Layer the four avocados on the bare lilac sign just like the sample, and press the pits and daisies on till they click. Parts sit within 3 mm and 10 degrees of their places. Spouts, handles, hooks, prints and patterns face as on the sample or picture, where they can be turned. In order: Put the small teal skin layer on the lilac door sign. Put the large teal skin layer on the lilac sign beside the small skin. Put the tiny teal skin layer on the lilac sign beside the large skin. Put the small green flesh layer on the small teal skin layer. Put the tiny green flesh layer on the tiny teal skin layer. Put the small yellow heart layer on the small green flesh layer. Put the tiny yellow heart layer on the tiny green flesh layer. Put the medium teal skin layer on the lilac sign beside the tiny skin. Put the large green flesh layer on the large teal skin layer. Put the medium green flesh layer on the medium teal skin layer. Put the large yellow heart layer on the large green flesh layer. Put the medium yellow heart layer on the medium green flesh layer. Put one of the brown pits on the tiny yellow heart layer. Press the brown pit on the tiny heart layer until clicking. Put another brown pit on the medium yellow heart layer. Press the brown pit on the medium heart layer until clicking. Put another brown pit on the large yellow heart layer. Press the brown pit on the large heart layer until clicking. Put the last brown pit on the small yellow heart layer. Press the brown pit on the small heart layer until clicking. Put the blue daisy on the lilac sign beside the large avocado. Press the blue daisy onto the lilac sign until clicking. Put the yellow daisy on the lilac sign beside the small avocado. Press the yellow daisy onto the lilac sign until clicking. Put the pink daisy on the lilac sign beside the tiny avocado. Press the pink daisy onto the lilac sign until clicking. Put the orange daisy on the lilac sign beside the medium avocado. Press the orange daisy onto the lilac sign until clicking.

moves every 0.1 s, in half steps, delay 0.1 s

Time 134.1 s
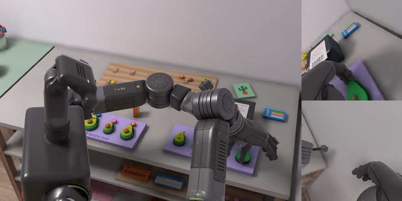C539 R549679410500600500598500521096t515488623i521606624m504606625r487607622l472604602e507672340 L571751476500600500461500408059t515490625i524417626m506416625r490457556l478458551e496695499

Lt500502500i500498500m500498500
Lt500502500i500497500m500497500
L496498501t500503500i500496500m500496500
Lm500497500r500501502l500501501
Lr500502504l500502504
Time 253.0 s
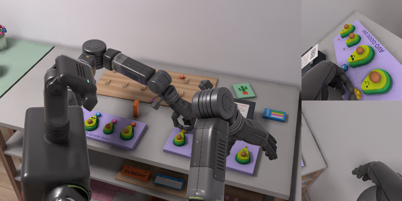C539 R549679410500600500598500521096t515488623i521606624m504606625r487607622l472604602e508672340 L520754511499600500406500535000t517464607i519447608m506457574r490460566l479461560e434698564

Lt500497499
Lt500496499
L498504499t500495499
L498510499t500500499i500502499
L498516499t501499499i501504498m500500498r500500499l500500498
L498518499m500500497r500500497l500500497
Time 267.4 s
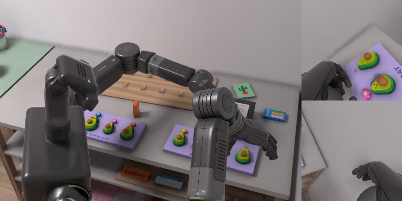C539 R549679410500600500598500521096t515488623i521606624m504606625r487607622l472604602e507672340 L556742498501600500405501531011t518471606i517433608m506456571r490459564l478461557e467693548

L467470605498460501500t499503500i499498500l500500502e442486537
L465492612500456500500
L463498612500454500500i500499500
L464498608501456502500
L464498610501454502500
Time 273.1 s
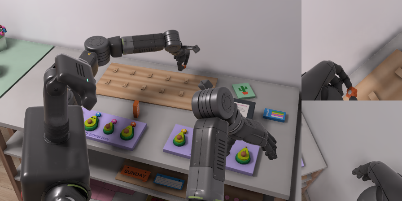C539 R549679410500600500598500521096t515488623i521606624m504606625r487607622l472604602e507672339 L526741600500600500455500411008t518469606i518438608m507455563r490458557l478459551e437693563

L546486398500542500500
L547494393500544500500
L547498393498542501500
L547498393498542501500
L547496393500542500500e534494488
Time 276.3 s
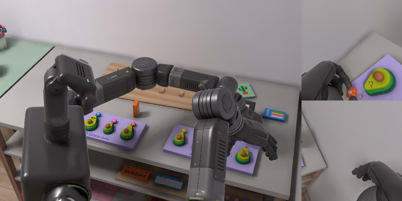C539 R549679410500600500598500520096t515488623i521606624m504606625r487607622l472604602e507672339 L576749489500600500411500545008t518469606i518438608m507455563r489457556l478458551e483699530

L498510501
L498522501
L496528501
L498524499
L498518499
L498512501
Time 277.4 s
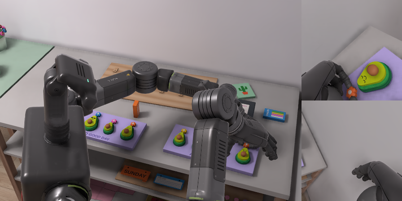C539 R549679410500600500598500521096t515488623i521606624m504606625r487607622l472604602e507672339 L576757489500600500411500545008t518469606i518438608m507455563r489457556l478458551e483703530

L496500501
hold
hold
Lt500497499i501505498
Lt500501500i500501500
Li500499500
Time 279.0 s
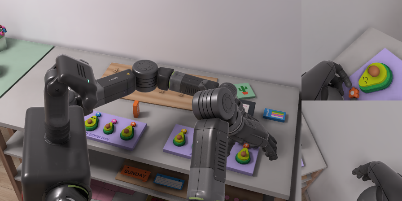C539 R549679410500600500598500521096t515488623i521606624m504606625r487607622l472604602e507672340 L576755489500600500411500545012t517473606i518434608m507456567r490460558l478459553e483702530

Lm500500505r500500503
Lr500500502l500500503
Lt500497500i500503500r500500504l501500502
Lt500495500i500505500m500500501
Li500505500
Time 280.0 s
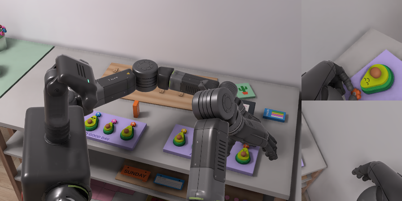C539 R549679410500600500598500521096t515488623i521606624m504606625r487607622l472604602e507672340 L577754489500600500411500545001t517466607i519444608m507457574r490460566l479461560e483701530

Lt500497500i500505500
Lt500497500
Lt500497500
L496504501t500496500
L496510501t500495499
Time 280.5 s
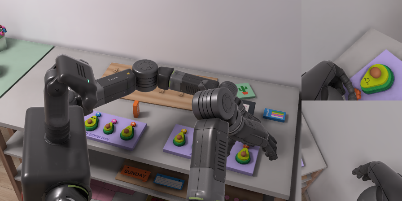C539 R549679410500600500598500521096t515488623i521606624m504606625r487607622l472604602e507672340 L577754489500600500411500545000t517462607i519449608m507457574r490460566l479461560e483701530

L498516501t500495499
L498520501t501495497i501506497m500500499r500500499l500500499
L496524501t502488492i503513492m500500497r500500497l500500497
L496526501501502502500t503482487i504518487l501500497
L494526502t503481487m500500497r500500497
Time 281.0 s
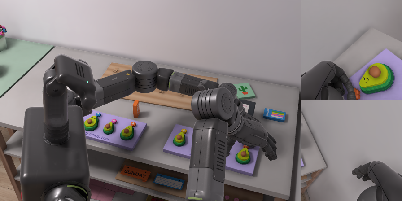C539 R549679410500600500598500521096t515488623i521606624m504606625r487607622l472604602e507672340 L577755489501600500411501545000t517460605i519449606m507457572r490460564l478461558e483703530

L494526502m500500497r500500497l501499498
Lm500500497l501500498
Lm500500497r500500497l500500498
Lm500500497r500499497l500500498
L494518502t503484490i503515490m500500498r500499498
L494502502t501495497i501503497m500500502r500500502l500500502
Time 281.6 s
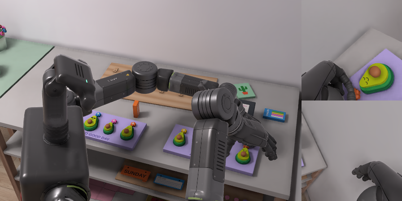C539 R549679410500600500598500521096t515488623i521606624m504606625r487607622l472604602e508672340 L577755489501600499411501545000t517460605i520450606m507457567r490460559l479460554e484703530

L488476501t500508500i498488501m499499504r500499505l500500503
L479442500t500514502i498483501m499500506r500500506l500501503
L463414500t500512502i498485502m500500506l500500502e479452529
L441414498t500508502m500500502l500500502e466448541
L427430498t499504500i499498500m500500502r500500501
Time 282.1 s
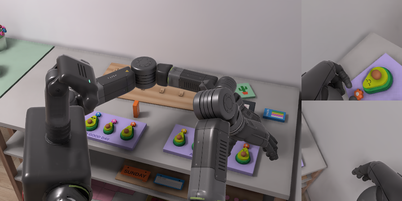C539 R549679410500600500598500520096t515488623i521606624m504606625r487607622l472604602e507672340 L574746489500600500411500546010t518471606i518435607m506457573r490460565l478461557e481698533

L420448498t499508500i499494500r500500501l500500502
L427460498t497510500i498490500
L439468498t499509500i499491500l501500501
L454476498
L466482497
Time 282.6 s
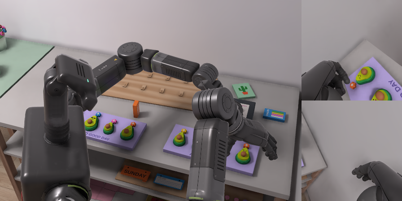C539 R549679410500600500598500521096t515488623i521606624m504606625r487607622l472604602e507672340 L556733488500600500411500545026t515482607i516424608m506457574r490460566l478461560e470690545

L479490498
hold
hold
hold
hold
hold
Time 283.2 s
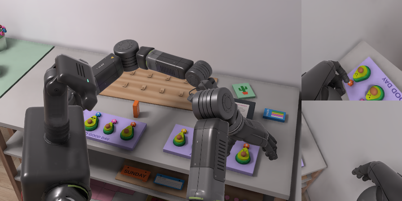C539 R549679410500600500598500521096t515488623i521606624m504606625r487607622l472604602e507672340 L552731488500600500411500546029t516484607i516423608m506457574r490460566l479461560e468689547

L499498498
hold
hold
L498498499
hold
hold
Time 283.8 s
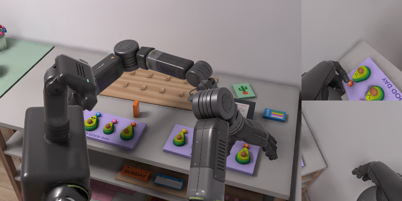C539 R549679410500600500598500521096t515488623i521606624m504606625r487607622l472604602e507672340 L552731488500600500411500546029t516484607i516423608m506457574r490460566l479461560e468689547

hold
hold
hold
hold
hold
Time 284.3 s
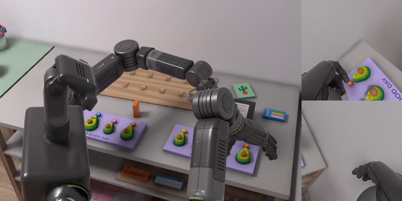C539 R549679410500600500598500521096t515488623i521606624m504606625r487607622l472604602e507672340 L552731488500600500411500546029t516484607i516423608m506457574r490460566l479461560e468689547

done
